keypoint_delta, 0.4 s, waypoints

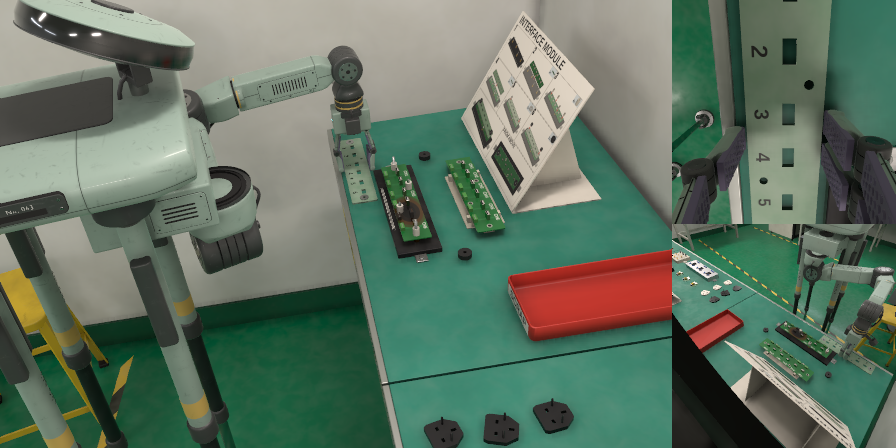R -56 916 1477, 0 100 0, 99 0 11, 58. Base. Camera 939, -7 59 80, 99 11 0

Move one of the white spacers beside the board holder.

R508444495536500501464501500 B500500500
